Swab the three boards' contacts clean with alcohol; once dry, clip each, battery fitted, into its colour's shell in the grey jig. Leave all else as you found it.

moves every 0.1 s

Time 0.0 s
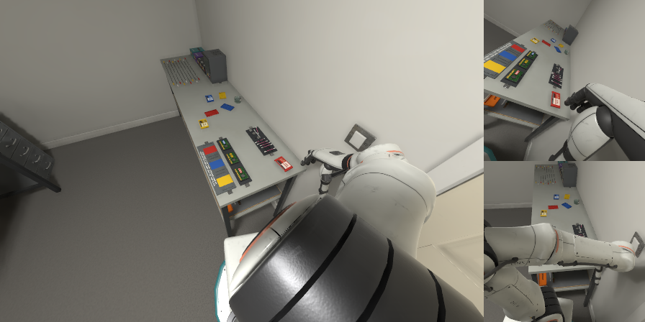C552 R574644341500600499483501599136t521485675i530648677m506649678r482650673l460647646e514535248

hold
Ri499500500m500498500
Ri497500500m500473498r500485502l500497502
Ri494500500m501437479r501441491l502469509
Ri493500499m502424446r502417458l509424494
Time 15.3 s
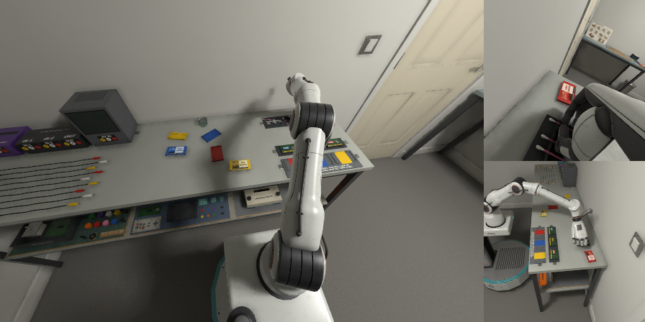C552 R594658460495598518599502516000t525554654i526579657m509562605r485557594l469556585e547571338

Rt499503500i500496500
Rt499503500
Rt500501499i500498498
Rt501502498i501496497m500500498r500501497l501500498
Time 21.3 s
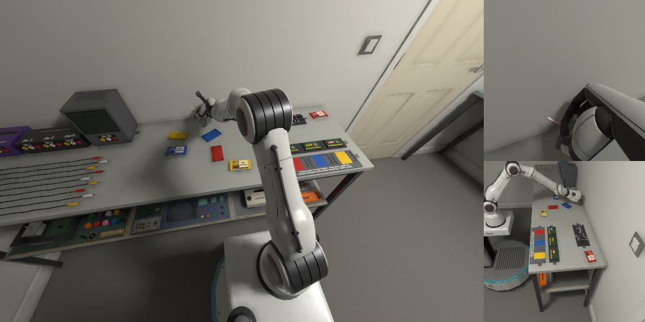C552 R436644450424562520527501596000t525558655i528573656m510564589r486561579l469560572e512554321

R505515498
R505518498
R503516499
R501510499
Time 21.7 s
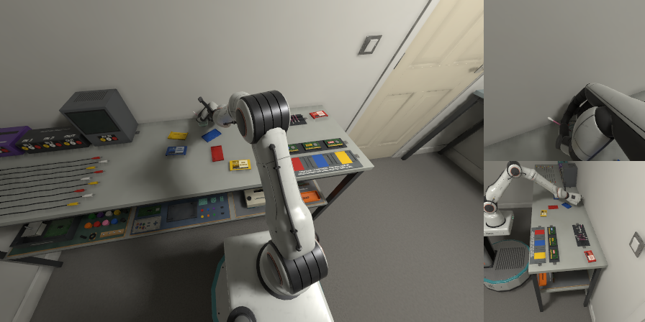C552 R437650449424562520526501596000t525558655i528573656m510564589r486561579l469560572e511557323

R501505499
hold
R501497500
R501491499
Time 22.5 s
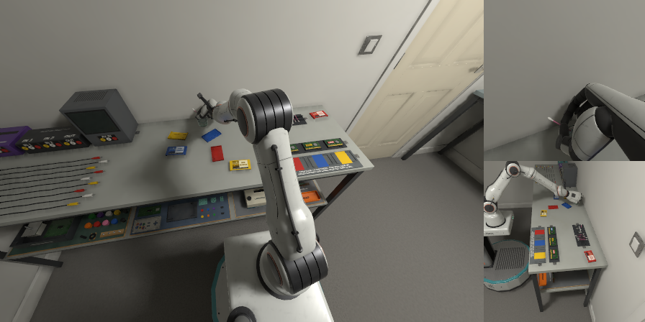C552 R437645449424562520527501596000t525558655i528573656m510564589r486561579l469560572e512554321

R525491488500497498500
R542496482500496498500
R552500477500494498500
R558501474500493497500
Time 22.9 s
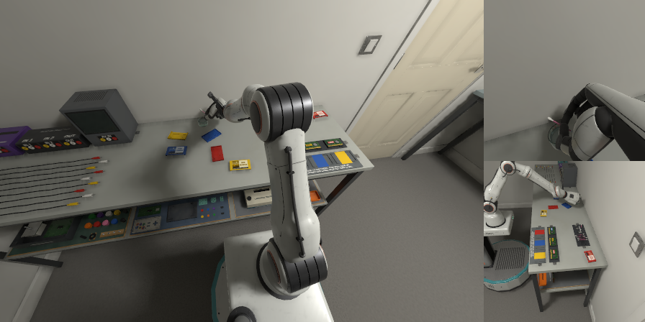C552 R453642442425564516521500598000t525558655i528573656m510564589r486561579l469560572e520548315

R559501473499493497500
R558501473499494497500
R560502472499493497500
R559502472499493497500
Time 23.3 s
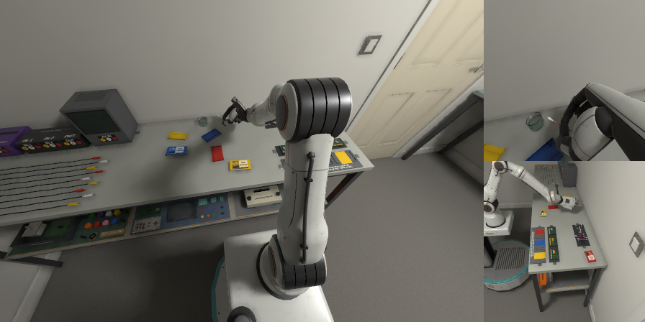C552 R475642432427567511514499599000t525558655i528573656m510564589r486561579l469560572e531542308

R559502473499493497500t502513492i500492497
R559502473499493496500
R560502473499493496500
R558501474499493497500
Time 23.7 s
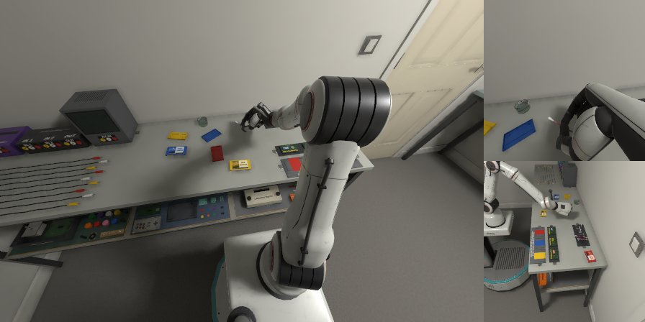C552 R503643419430571504505499600000t525558655i527573657m510564589r486561579l469560572e539539302

R558501473499493497500
R558501473499493497500
R558501474499493497500
R558501474499493496500
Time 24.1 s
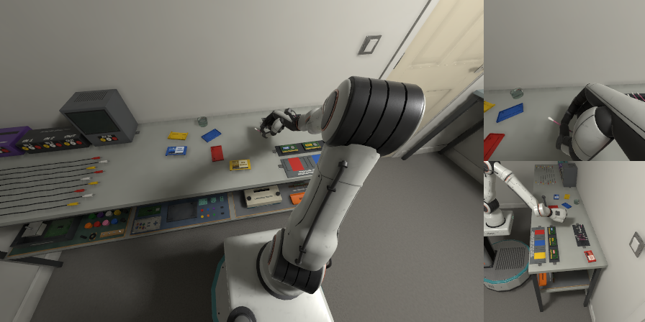C552 R525644409433574498497500600000t525558655i527573657m510564589r486561579l469560572e547538299

R559501473500493496500
R557501474499493497500
R559502474499493497500
R553505476499493497500
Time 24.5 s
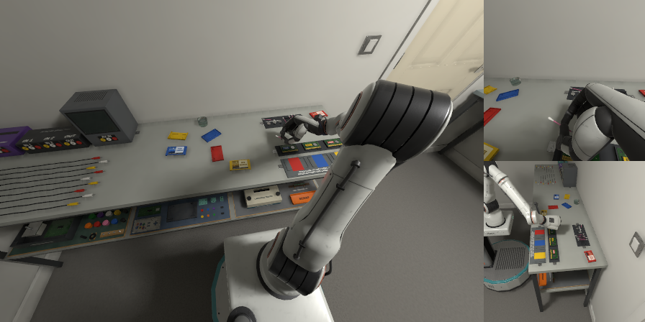C552 R554645397437577492487500599000t525558655i527573657m510564589r486561579l469560572e555540298

R542510480499494498500
R528514487499496498500
R512515494
R503510498
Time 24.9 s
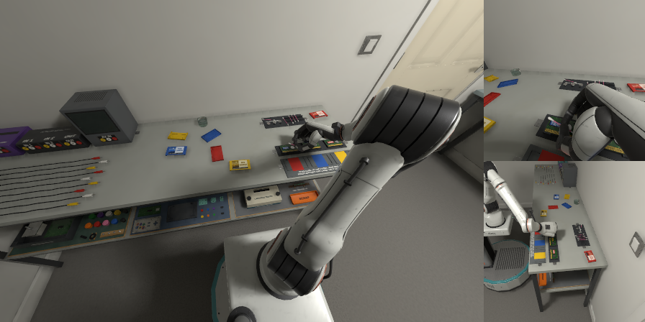C552 R566650391440579488482501598000t525558655i527573657m510564589r486561579l469560572e562543301

R500504499
hold
hold
hold
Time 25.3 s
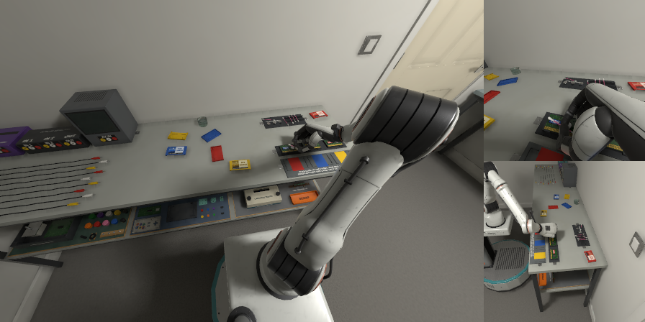C552 R566652391440579488482501598000t525558655i527573657m510564589r486561579l469560572e562543301

hold
hold
R499500500
hold
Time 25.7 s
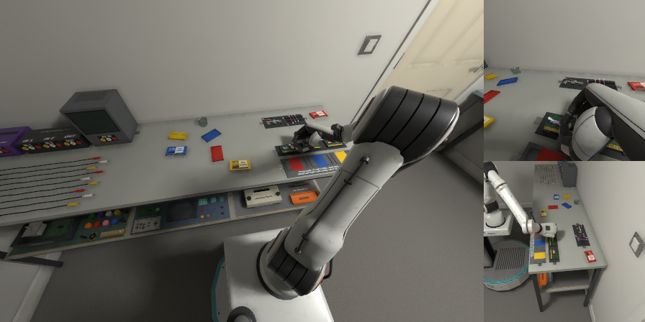C552 R566652391440579488482501598000t525558655i527573657m510564589r486561579l469560572e562543301

hold
hold
R500502500
R499506500500500499500
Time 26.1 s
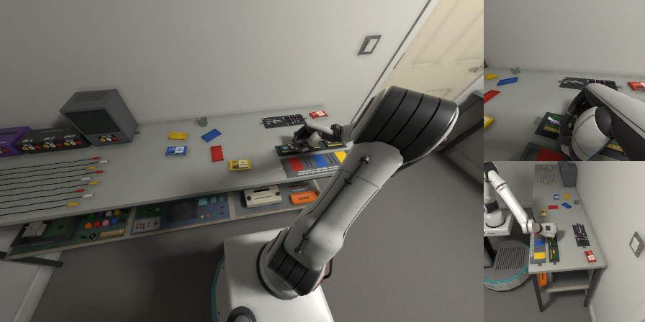C552 R566652391440579488482501598000t525558655i527573657m510564589r486561579l469560572e563544302

R498507499
R497505499
R492503498
R484501496t504514491i501493497
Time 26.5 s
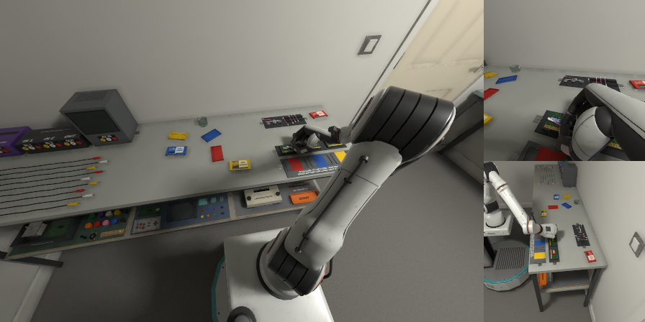C552 R565655391440579487481502598000t525558655i527573657m510564589r486561579l469560572e562544302

R475500495
R469500494
R466500493
R466500493
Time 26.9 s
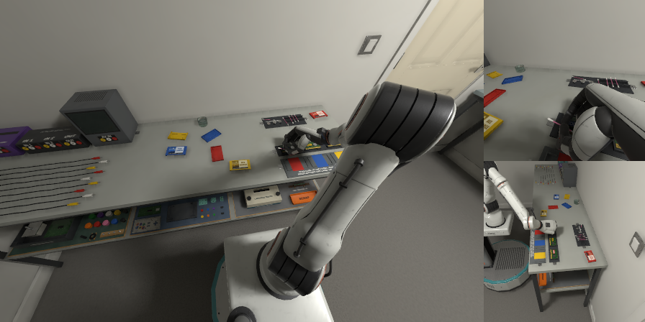C552 R552655388441580487481502598000t525558655i527573657m510564589r486561579l469560572e556540299

R473500495
R483499497
R501499500
R521499503
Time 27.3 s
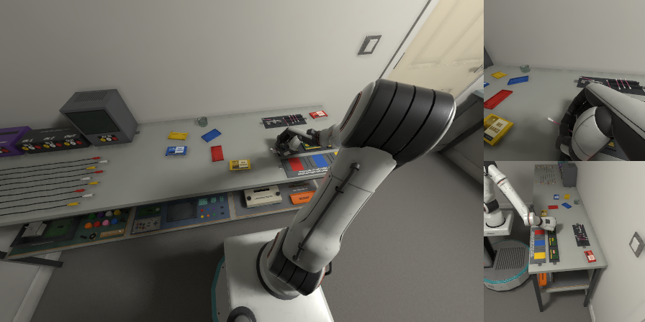C552 R546655387441580487481502598000t526558655i527574657m510564589r486561579l469560572e553539297

R539500506
R547500507
R542500507
R529500505
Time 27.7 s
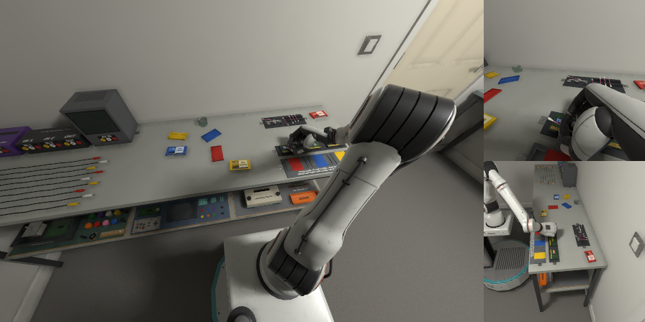C552 R563655390440579488481501598000t526558655i527573657m510564589r486561579l469560572e561543302

R505500500
R482500496
R462500493
R454499492
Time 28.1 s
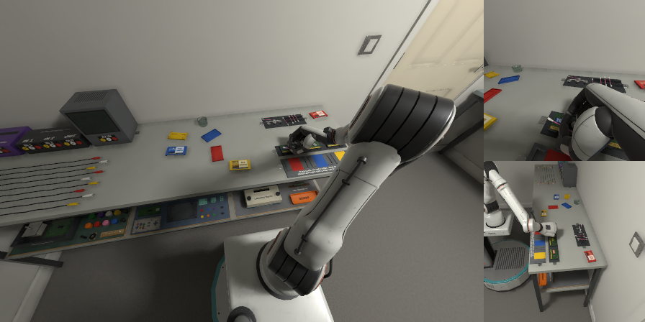C552 R558655390440579487481502598000t526558655i527574657m510564589r486561579l469560572e559542301

R458500492
R470500494
R483499496
hold
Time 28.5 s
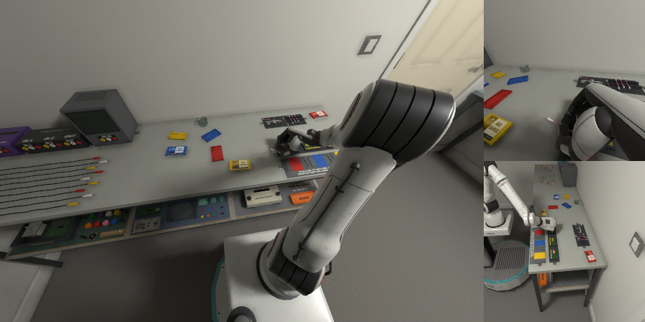C552 R545655387441580487481502598000t526558655i527574657m510564589r486561579l469560572e553538297

hold
hold
hold
hold
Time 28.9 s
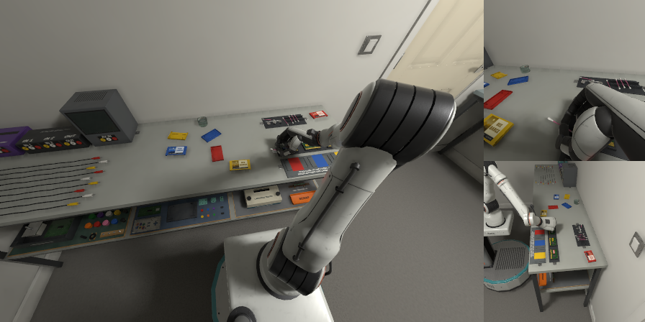C552 R545655387441580487481502598000t526558655i527574657m510564589r486561579l469560572e553539297

hold
hold
hold
hold
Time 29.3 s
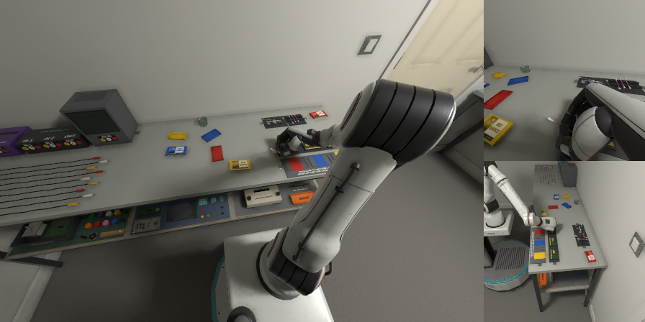C552 R545655387441580488481502598000t526558655i527573657m510564589r486561579l469560572e553539297

hold
hold
hold
hold
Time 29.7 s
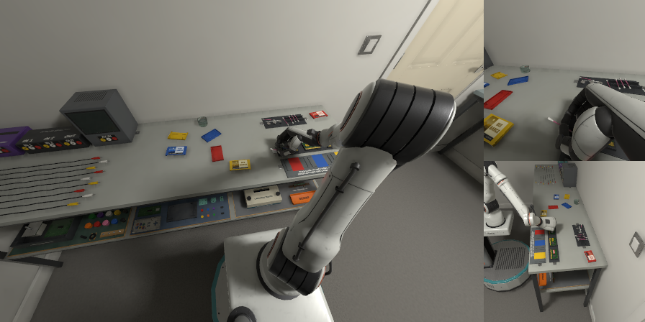C552 R545655387441580488481502598000t526558655i527573657m510564589r486561579l469560572e553539297

R511500502
R525500504
R539500506
R544500507
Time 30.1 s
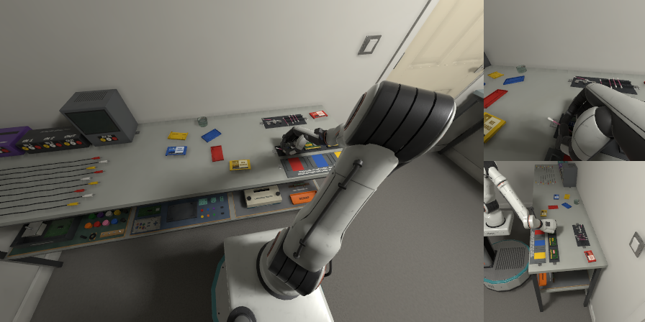C552 R552655388441580488481501598000t526558655i527573657m510564589r486561579l469560572e557541299

R539500506
R528500504
R503500500
R480500496
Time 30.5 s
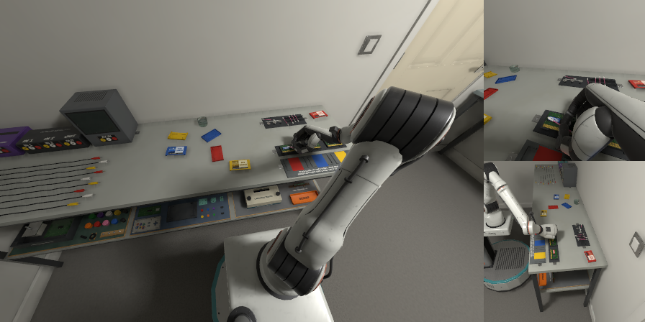C552 R565655391440579488481501598000t526558655i527574657m510564589r486561579l469560572e563544302

R459500493
R450500491t502514491i501493498
R455500491
R468499493
